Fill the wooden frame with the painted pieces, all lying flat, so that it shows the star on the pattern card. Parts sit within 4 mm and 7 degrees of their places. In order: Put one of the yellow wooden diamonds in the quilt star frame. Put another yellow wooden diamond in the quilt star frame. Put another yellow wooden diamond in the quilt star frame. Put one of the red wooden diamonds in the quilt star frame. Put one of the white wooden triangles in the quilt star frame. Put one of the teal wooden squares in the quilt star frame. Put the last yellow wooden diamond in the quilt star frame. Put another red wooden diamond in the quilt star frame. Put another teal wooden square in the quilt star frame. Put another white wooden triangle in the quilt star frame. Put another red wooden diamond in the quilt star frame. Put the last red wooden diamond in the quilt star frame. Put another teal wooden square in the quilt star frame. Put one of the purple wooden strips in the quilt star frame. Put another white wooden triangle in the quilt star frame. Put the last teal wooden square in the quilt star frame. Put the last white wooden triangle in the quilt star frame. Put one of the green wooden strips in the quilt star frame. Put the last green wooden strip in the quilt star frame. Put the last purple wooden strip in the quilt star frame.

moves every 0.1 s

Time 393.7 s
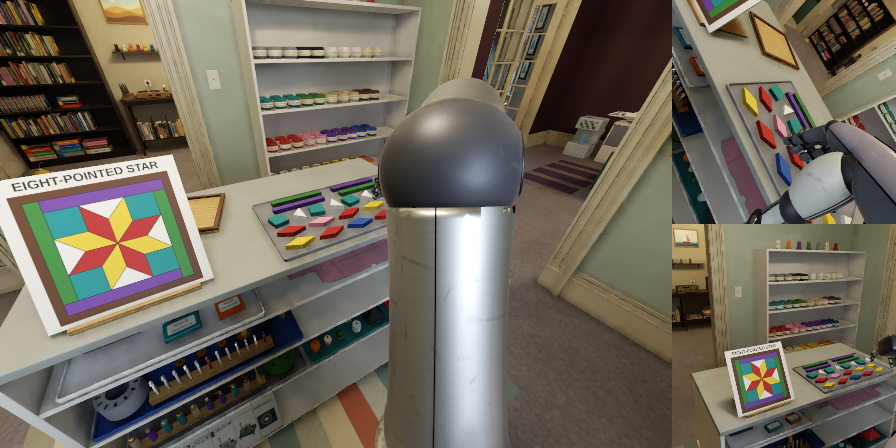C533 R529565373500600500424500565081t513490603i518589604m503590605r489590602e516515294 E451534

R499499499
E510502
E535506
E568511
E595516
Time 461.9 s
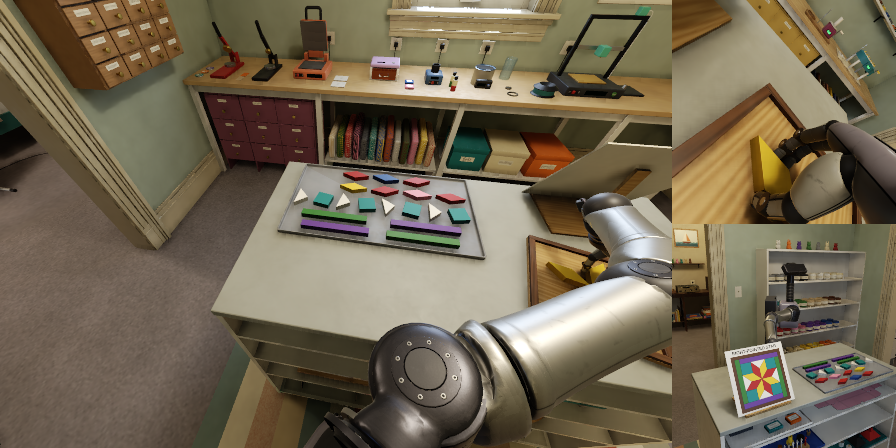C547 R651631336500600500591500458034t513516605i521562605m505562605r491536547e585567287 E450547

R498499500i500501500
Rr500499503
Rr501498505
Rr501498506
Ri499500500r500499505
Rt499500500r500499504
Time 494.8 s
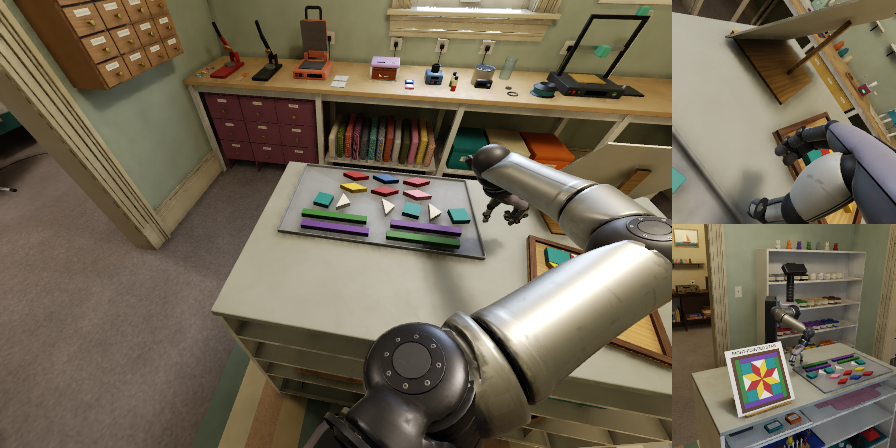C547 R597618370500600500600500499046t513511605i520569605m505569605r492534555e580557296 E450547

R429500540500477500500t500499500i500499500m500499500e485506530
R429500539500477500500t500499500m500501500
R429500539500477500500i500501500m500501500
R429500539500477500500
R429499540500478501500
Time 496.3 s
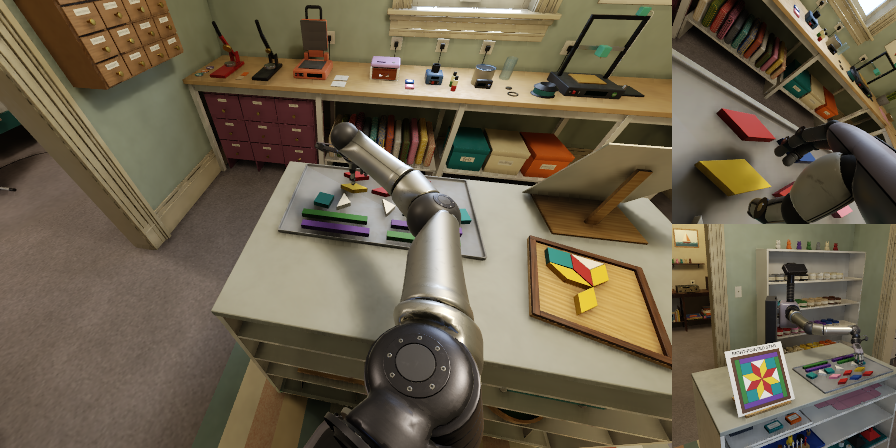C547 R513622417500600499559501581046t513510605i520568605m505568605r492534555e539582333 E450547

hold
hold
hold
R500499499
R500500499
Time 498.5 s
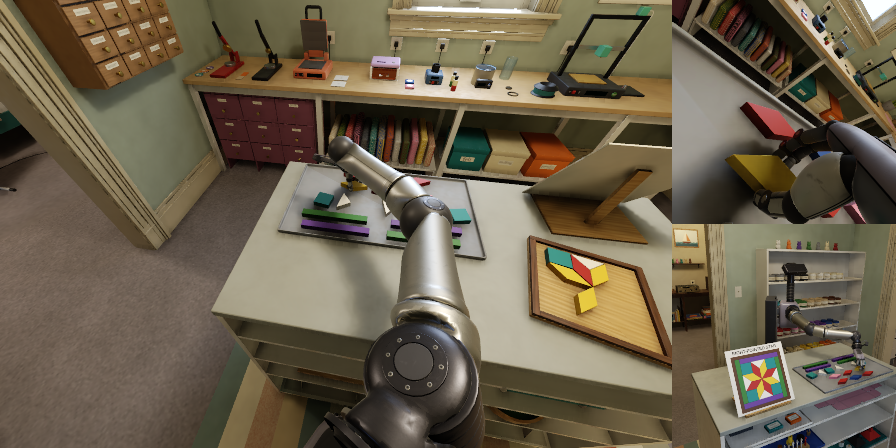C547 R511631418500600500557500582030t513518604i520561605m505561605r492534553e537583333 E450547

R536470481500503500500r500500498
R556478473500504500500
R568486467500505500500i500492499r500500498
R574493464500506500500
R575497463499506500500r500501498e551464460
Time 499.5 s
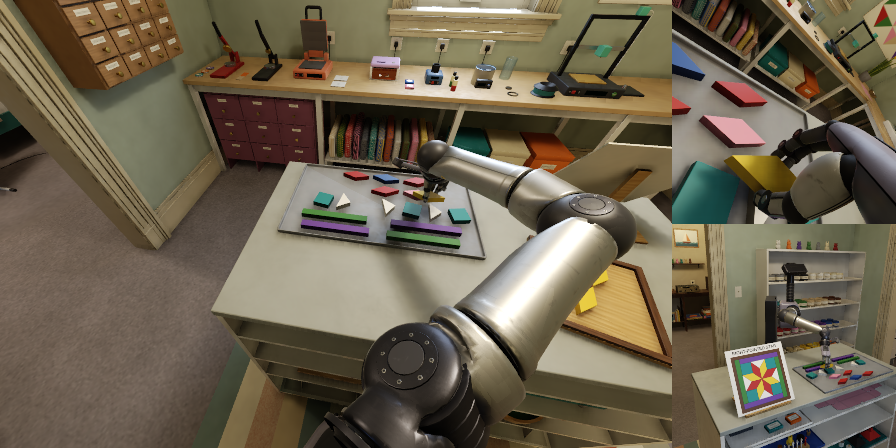C547 R563621394500600500568499574030t513518604i521560606m506560605r492535548e575559305 E450547

R575499464499506500500e518485461
R574499464499506500500e514487464
R574499464500506500500
R574498464500506500500
R574498464500506500500
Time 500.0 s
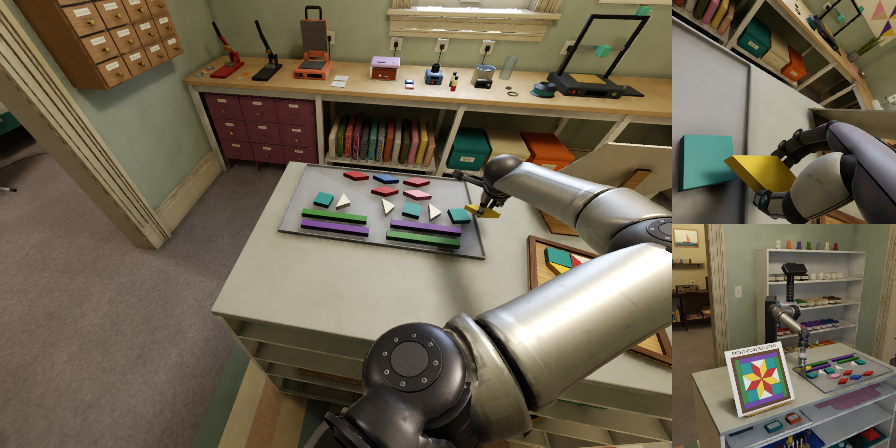C547 R596621379500600500574500567030t513518604i521560606m506560605r492536547e582554289 E450547

R574499464500506500500
R573500464500506499500
R569501466500506499500
R562502470500505499500
R549504476500504500500
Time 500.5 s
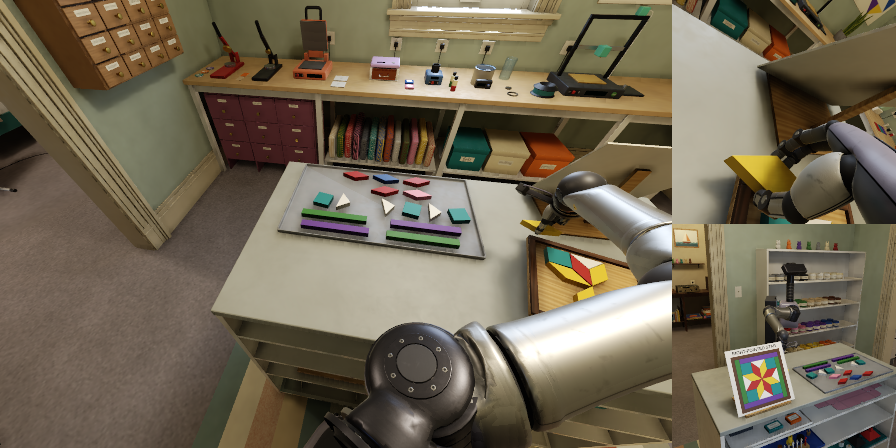C547 R631621363500600500580500560030t513518604i521560606m506560605r492536547e585558280 E450547

R536504482500503500500
R520503489
hold
hold
Rt502515497i498492498
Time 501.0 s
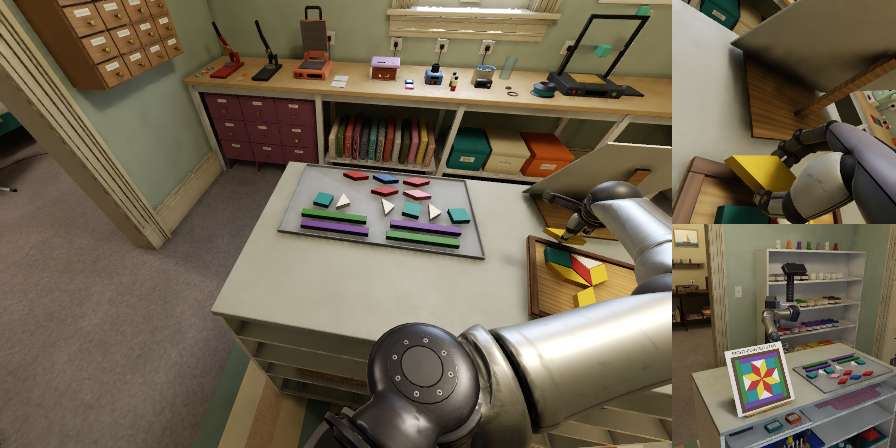C547 R641622358499600500581500558030t513518604i521560606m506560605r492536547e586562280 E450547

hold
B500500499
B504504490
B510510473
B517517455
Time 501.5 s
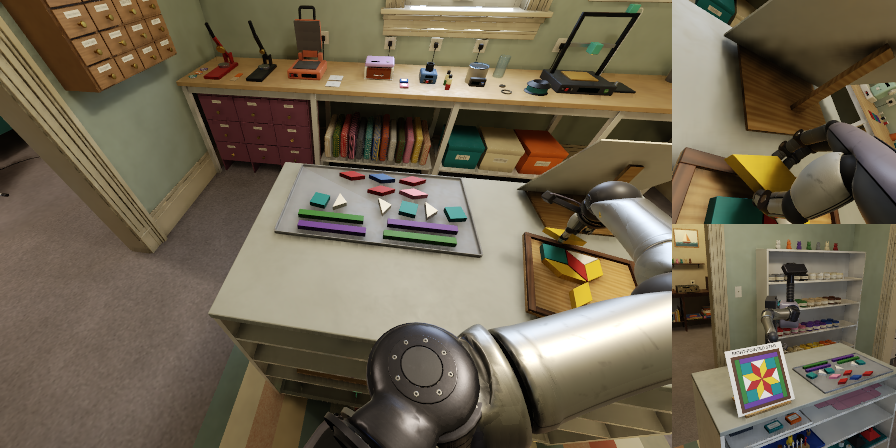C547 R640623358499600500581501558030t513518605i519560605m505560605r492536547e585562279 E450547

B522522443
B524524438
B523523440
B519519448
B513514463
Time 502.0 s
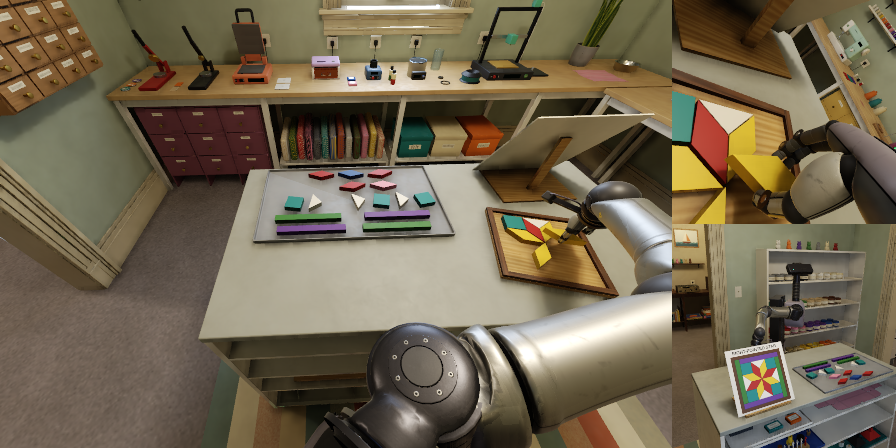C547 R641622359500600500581500558030t513518605i519560605m505560605r492536547e587562280 E450547

B506507482
hold
hold
hold
hold
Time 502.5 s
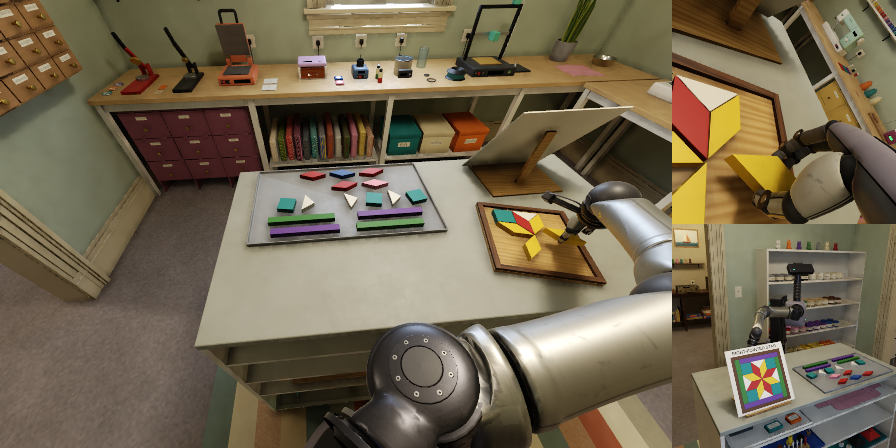C547 R641623359499600500581501558030t513518605i519560605m505560605r492536547e586562280 E450547

hold
hold
hold
R498506502500499500500
R497512504500498500500
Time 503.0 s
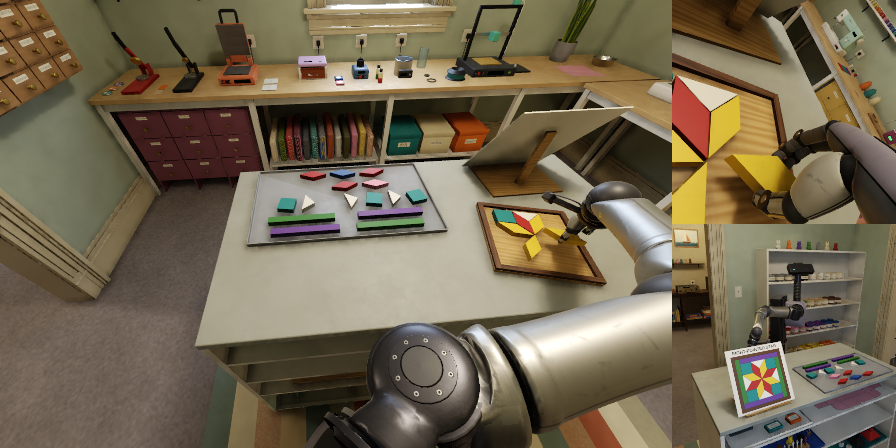C547 R641623358500600500581500558030t513518605i519560605m505560605r492536547e586562280 E450547

R497516504
R498516503
R497514501
R497511500t500516496i500493498
R497507500
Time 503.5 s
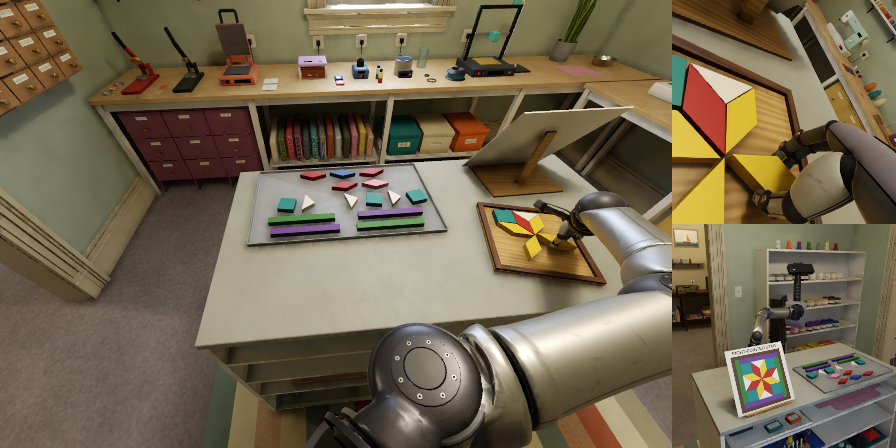C547 R640630360499600500580501559030t513518605i520560605m505560605r492536547e586566281 E450547

R497504500t500512498i500494499m500495499
Rt501504500i499498500m500498500
Rt501499500i499501500m500501500
Rt501498500i499502500m500502500
Rt500498500i500503500m500503500
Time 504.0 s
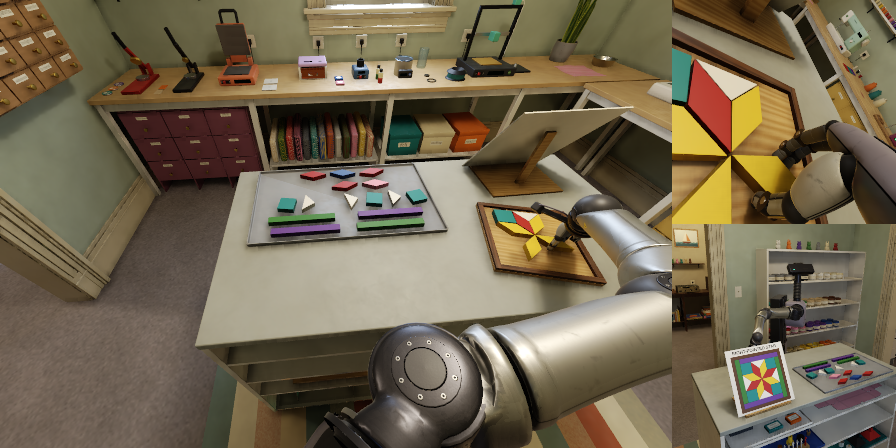C547 R640631360500600500580500559034t513515605i519562605m506562606r492536547e586566282 E450547

Ri500502500
hold
Rr500499504
Rr500498505
Rt500501500r500498505
Rr500499504
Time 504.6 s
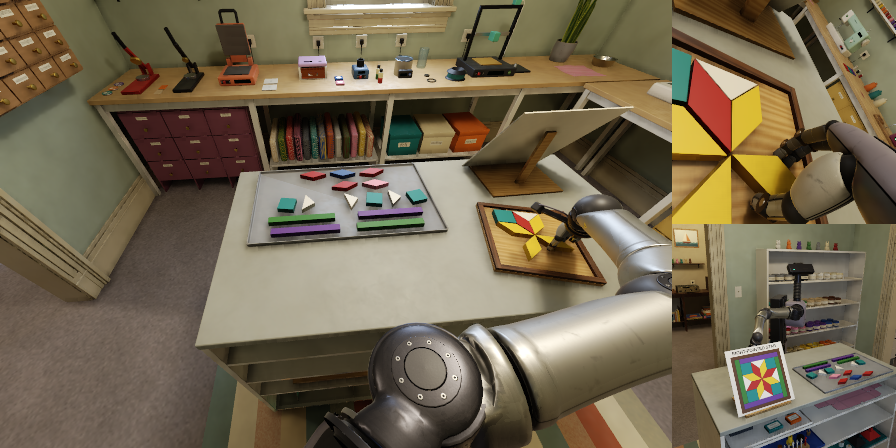C547 R640631360499600500580500559037t513515605i519563605m506564606r492534552e586566282 E450547

Rr500500503
Rt499497500i501504500m500503500
R498496500
R498492500r500500501
R496483501t500497500i500502500m500503500
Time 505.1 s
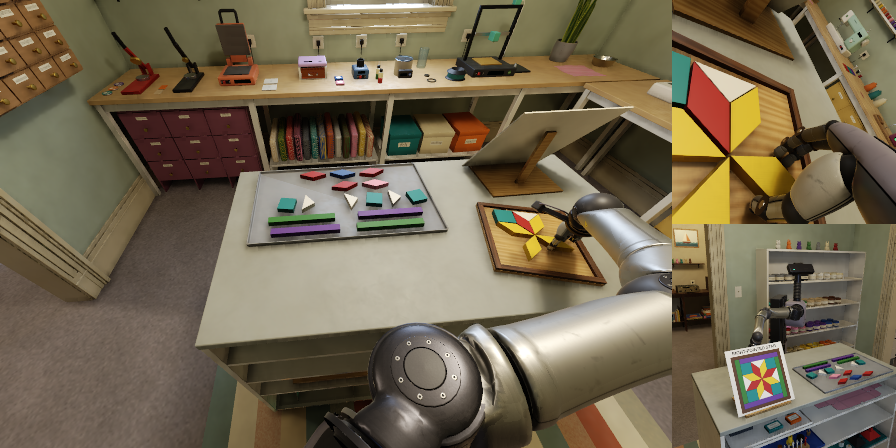C547 R640630360499600500580501559042t512512605i520567605m506566606r492534555e586566281 E450547

R492475503500499499500
R477472509500496499500
R460473517500493499500
R443479525500491500500
R434485530500489500500
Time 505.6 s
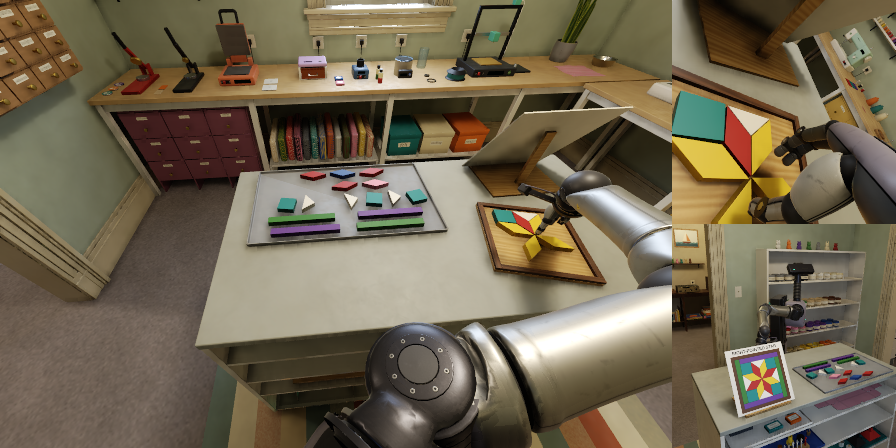C547 R626619366500600500575500566045t513511605i520568605m506568606r492534555e585559280 E450547

R429492532500488500500
R427497533500488500500e493491518
R427499533500488501500e492493522
R426500533500488501500
R427499532500488501500
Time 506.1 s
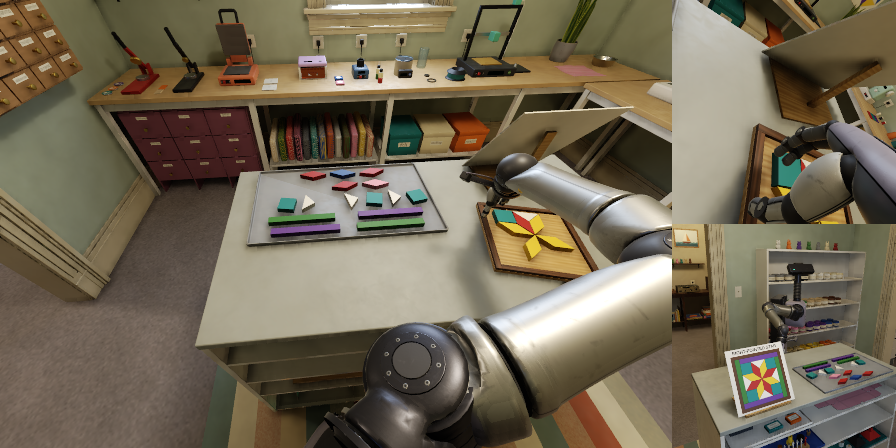C547 R598618379500600500564500577045t513511605i520568605m506568606r492534555e582554287 E450547

R427499532500487500500
R427499532500487500500
R426500533500487500500
R427500533500488500500
R427500532500488500500
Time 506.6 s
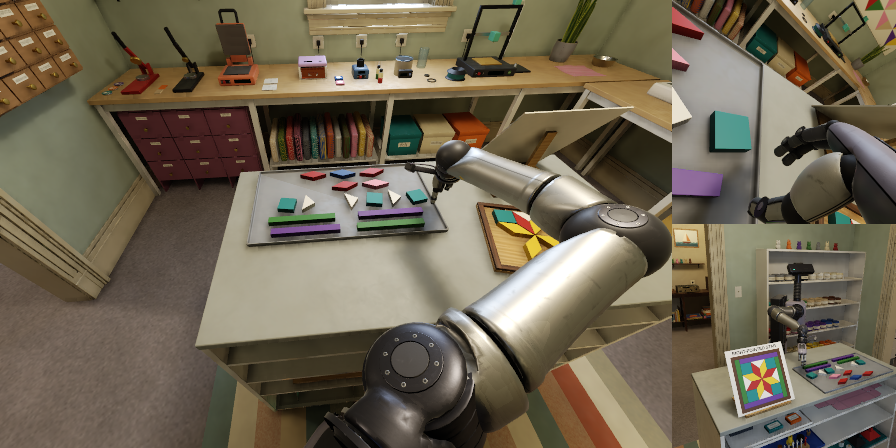C547 R564618394500600499547500588045t513511605i520568605m506568606r492534555e577559301 E450547

R428500532500488500500e476518540
R427499532501488500500
R427500532500488500500
R427499532500488500500
R428500532500488500500
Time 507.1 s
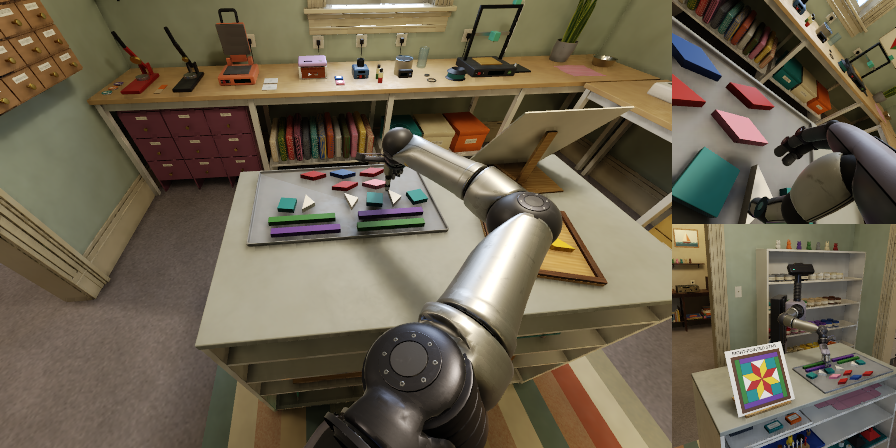C547 R533618408500600499530501595045t513511605i520568605m506568606r492534555e565569318 E450547

R429502532501488500500
R434504529501489500500
R441507525501490500500
R454509519501492500500
R467510513501494500500
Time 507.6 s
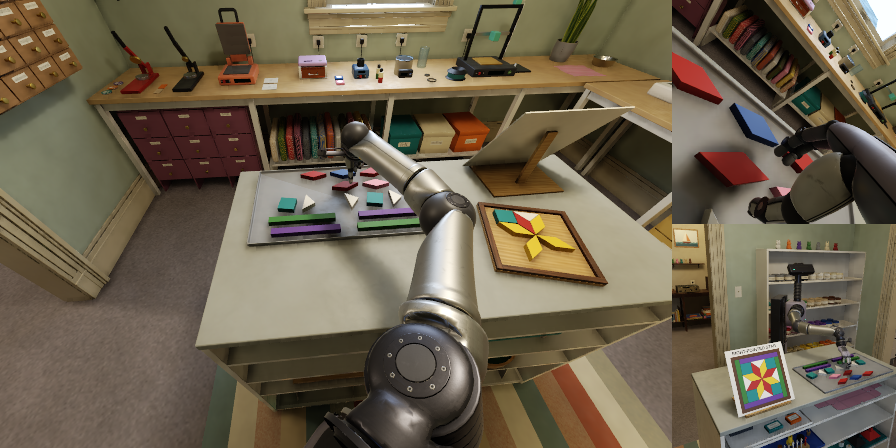C547 R509621418500600499516501599045t513511605i520568605m506568606r492534555e545579331 E450547

R482507507
hold
hold
R500499499
hold
R500500499
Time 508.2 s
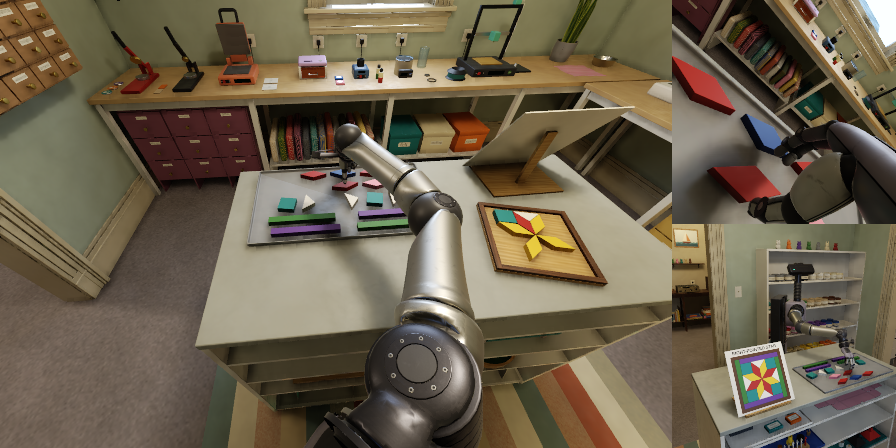C547 R504623421500600500513500599045t513511605i520568605m506568606r492534555e540581332 E450547

R500506499
R501512499
R501518499
R500520499t500501500m500499500
R500517498t500506499i500498500m500497499
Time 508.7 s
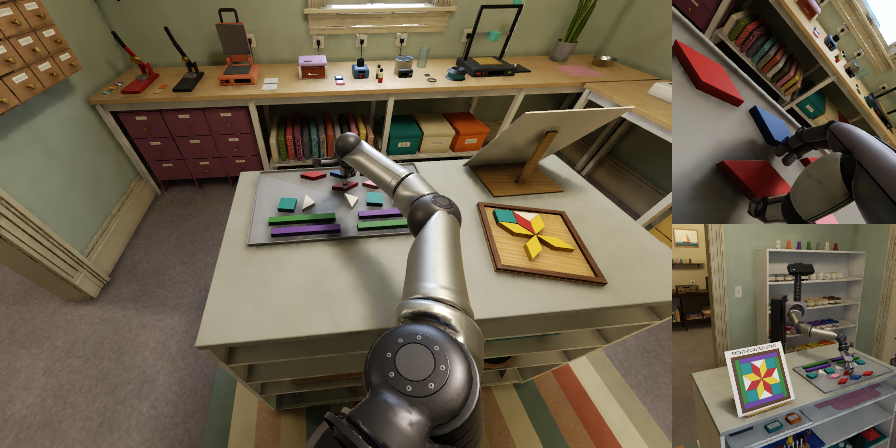C547 R504628421500600500513500599045t513511605i520568605m506568606r492534555e540582332 E450547

R500513498t500504500i500497500m500496500
Rt500505500i500495500m500495500
R500502499t500504500i500495500m500495500
Rt500504500i500495500m500495500
Rt500504500i500495500m500495500
Rt500499500i500497500m499500500
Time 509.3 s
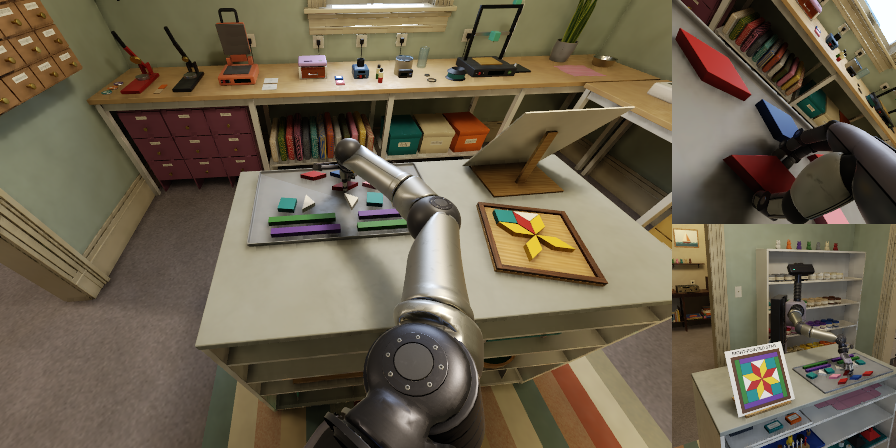C547 R504632421500600500514500599032t513517605i520561606m506561606r492534555e540583332 E450547

Rt500505499m500498499
Rt501512497i499496499m500496498r500500498
R499497499t501516497i499494499m500493498
R500488499i499494498r500500497
R502478498500501500500t501514497i499492498m499492498
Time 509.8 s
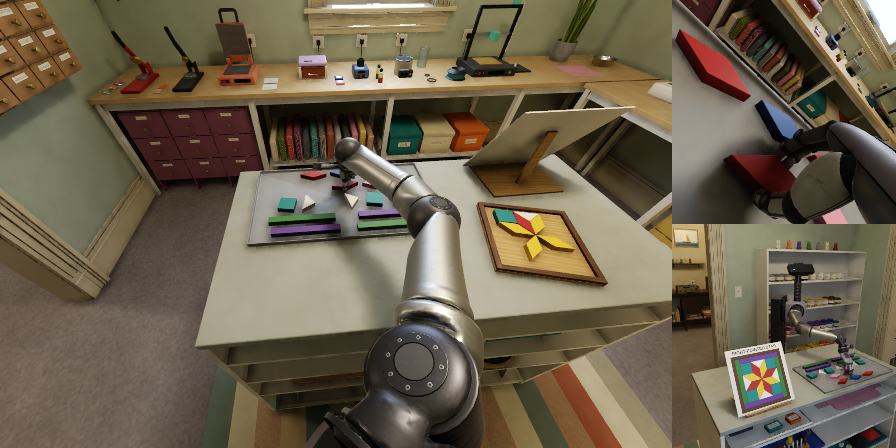C547 R504631421500600500513500599030t513518604i520561606m505561605r492534553e540583332 E450547

R516473490501506500500r500500498
R532474481500511500500r500500498
R549481472500517500500
R560488466500522500500r500500498
R566494462500524500500
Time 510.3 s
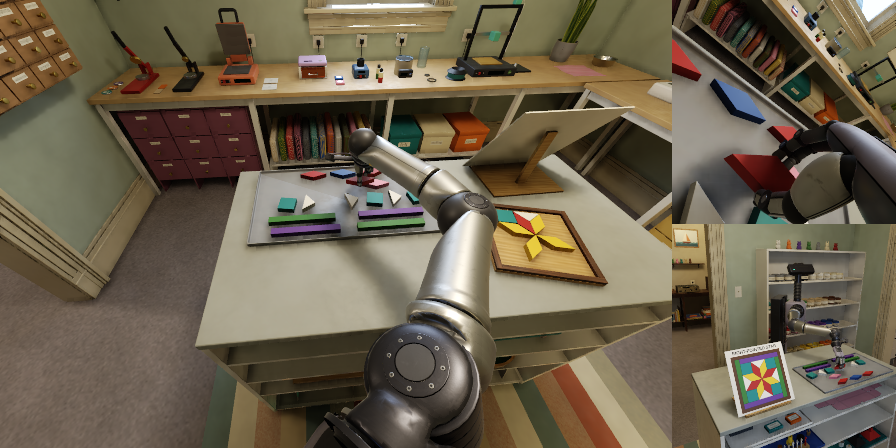C547 R519622413500600500531500595030t513518604i520561605m505560605r492534551e553576327 E450547

R568497461500525500500r500500498e543471468
R568499461499525500500e537467467
R568499461499525500500e531468468
R568499462499525500500r500501499
R568498462500525500500
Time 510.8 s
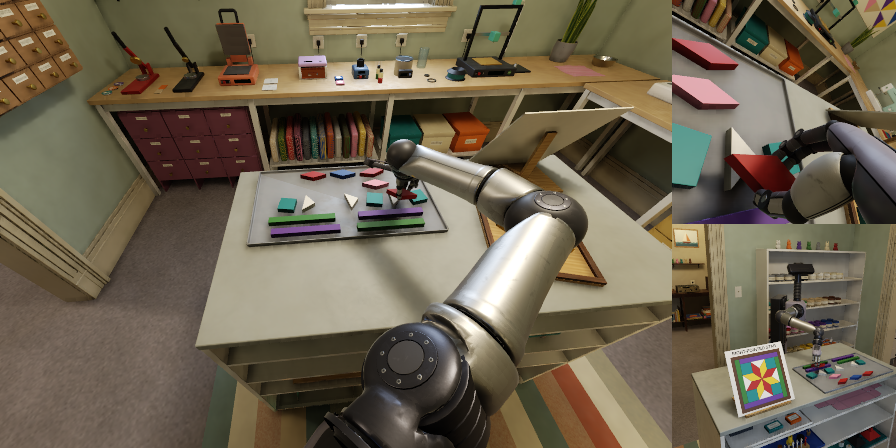C547 R548622397500600500563500578030t513518604i520561605m505560605r492534548e570564313 E450547

R568499462500525500500
R567499461499524500500e517480468
R567499461499524500500t500514497r500501499e514482470
R567499462499524500500e511484473
R567499462500525500500
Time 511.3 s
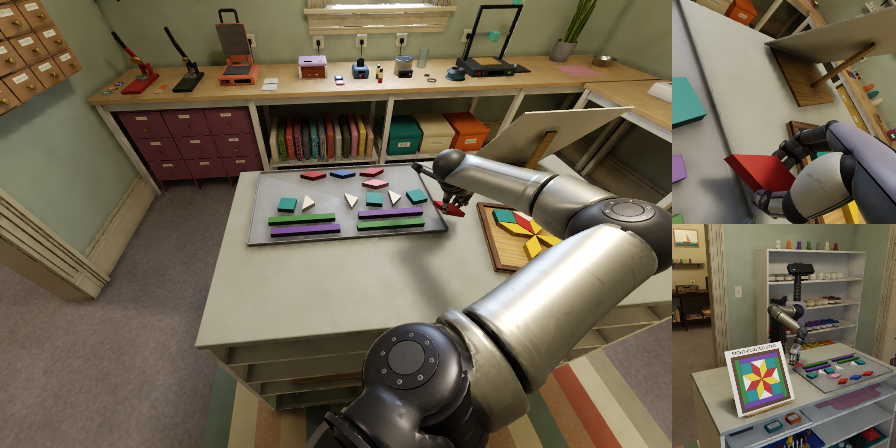C547 R578622381500600500587500550030t513518604i520561605m505560605r492535547e578555299 E450547

R568499462500525500500
R567499462500525500500
R567499462499525499500
R567500463499525499500e504498487
R566500463499524499500
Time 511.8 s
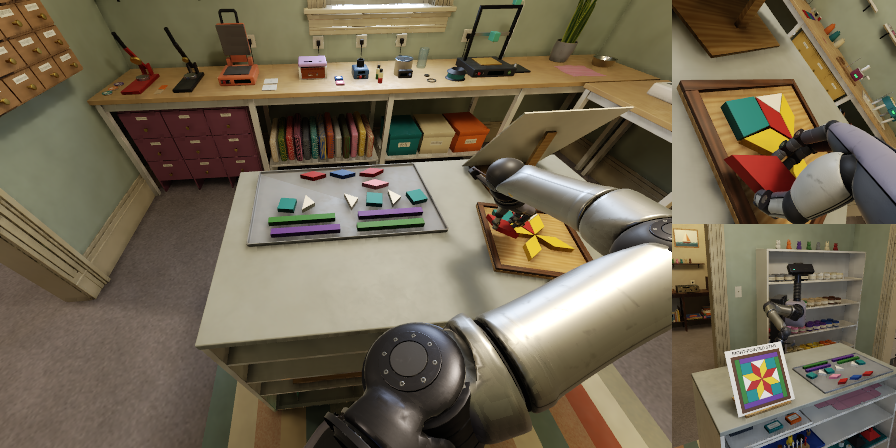C547 R608622365500600500599500514030t512518604i520561605m505560605r492536547e581553289 E450547

R562501466500522499500
R554501469500520500500
R542503475500516500500
R531504482500512499500
R517503490
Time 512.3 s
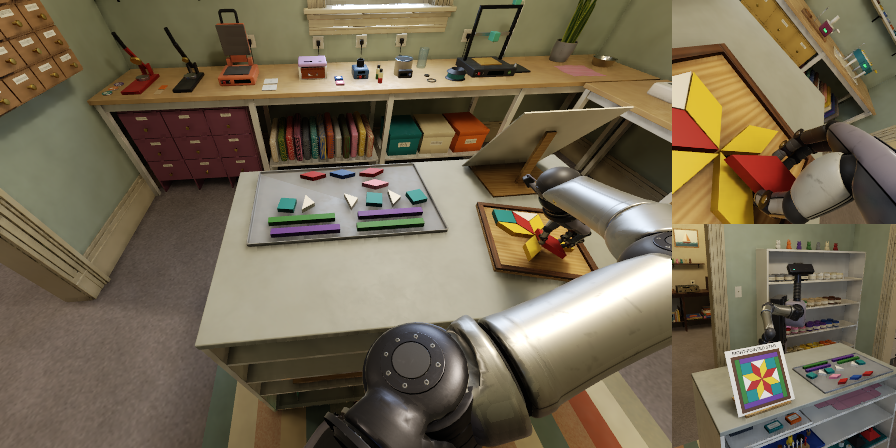C547 R630623353499600500599501486030t512518604i520561605m505560605r492536547e583555287 E450547

R507501496500503499500
hold
hold
hold
R498503500
R498506501
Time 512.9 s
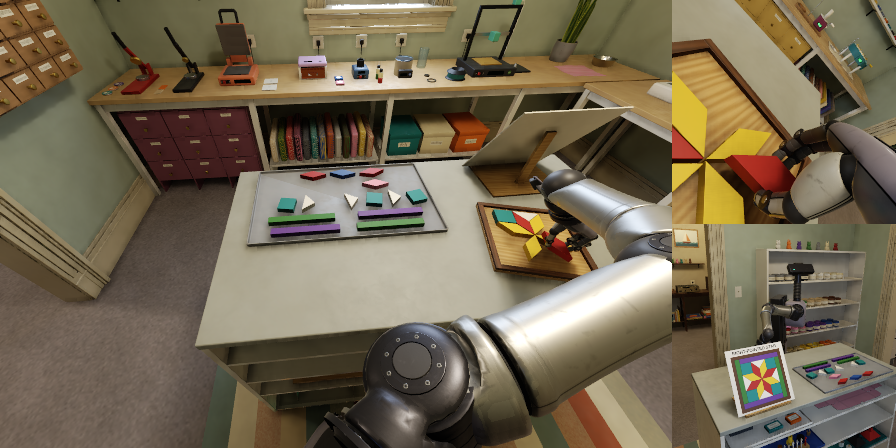C547 R633624352500600500599500483030t512518604i520561605m505560605r492536547e583556287 E450547

R498510501
R498510501
R498507502
R497503504
R497500504
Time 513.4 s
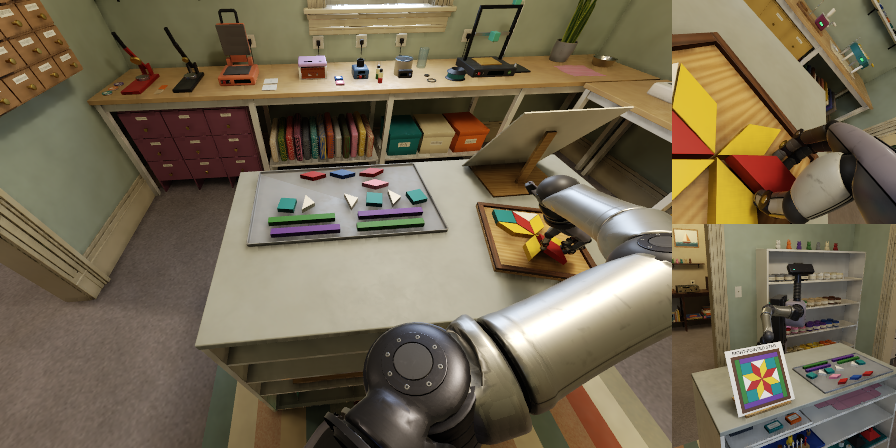C547 R632628353500600500599500483030t512518604i520561605m505560605r492536547e583558289 E450547

R497499504t500511498i500495499m500495499
Rt500504500i500498500m500498500
Rt500499500i500501500m500501500
Rt500498500i500502500m500502500
Ri500502500
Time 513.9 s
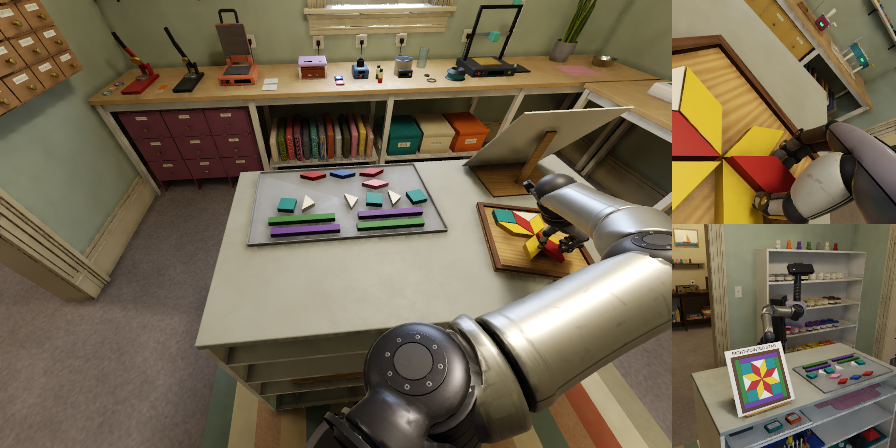C547 R632628354500600500599500483033t512516605i520562605m505562606r492536547e583558290 E450547

Rt500499500m500501500
Ri500501500
Ri499500500
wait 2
R499496500t500496500i501503500m500504500r500499502
R497492500r500499504
